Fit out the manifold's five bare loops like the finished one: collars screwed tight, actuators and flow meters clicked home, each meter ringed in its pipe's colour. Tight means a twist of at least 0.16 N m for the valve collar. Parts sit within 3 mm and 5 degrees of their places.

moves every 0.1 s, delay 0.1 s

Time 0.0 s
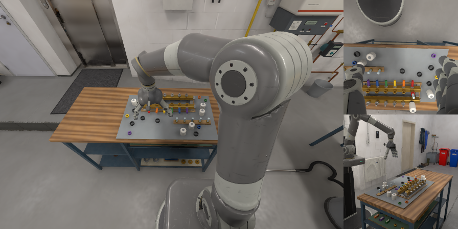C550 R475640369500600500400500505152t500408676i530590678m500590678r470590678e529531296 E502551

hold
Ri500503499r500503499
Ri500513494r500513494
Ri500520490r500520490
Ri500527483r500527483
Ri500521485r500521485
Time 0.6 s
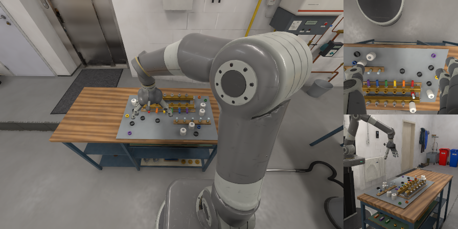C550 R475640369500600500400500505152t500407676i530611668m500590678r470611668e529531296 E502551

Ri500513490r500513490
Ri500507494r500507494
hold
hold
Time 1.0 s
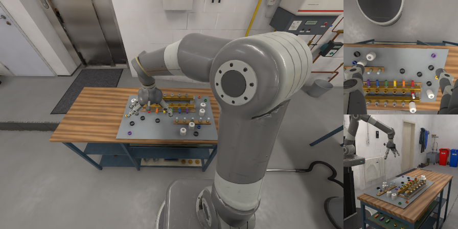C550 R475640369500600500400500505152t500407676i530623658m500590678r470623658e529531296 E502551

Ri500502498r500502498 B502500504
B508500515
B516500529
R499501501 B523501543
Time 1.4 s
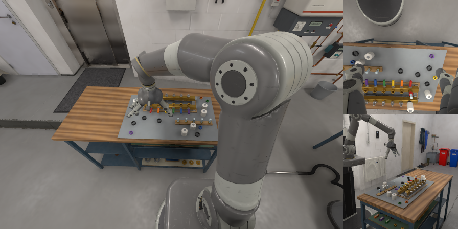C550 R475640369500600500400500505152t500407676i530622659m500590678r470622659e529531296 E502551

B529501555
R498500499 B533502563
B536502569
B538503571
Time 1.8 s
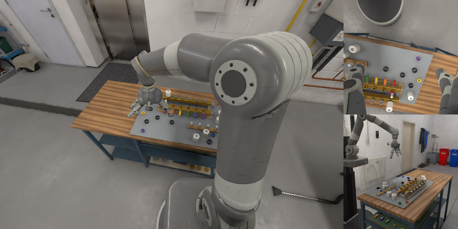C550 R474640368500600500400500505152t500407676i530622659m500590678r470622659e529532296 E502551

B538503571
B536502566
B532502558
B527501551
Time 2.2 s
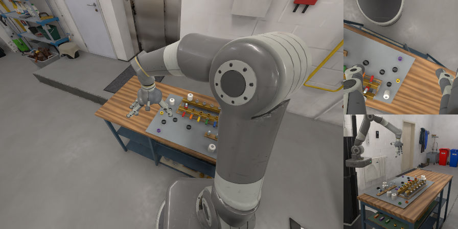C550 R474640368500600500400500505152t500407676i530622659m500590678r470622659e529532296 E502551

B521501538
R501499500 B514501525
B506500512
R502500500
